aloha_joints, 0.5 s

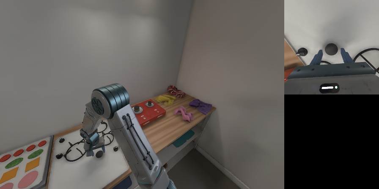R joints -14 30 13 118 -12 33 47, 458 182 39, 0 0 -100, 20 98 0, 61. Torso joints 536. Base. Camera 1 105 711, 74 -44 -51, -51 -86 0
[-0.242, 0.525, 0.226, 2.065, -0.210, 0.576, 0.821, 0.55, 0.536, 0.000, 0.000, 0.000]

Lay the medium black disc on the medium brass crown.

[-0.246, 0.565, 0.220, 2.069, -0.236, 0.532, 0.842, 0.55, 0.535, 0.000, 0.000, 0.000]
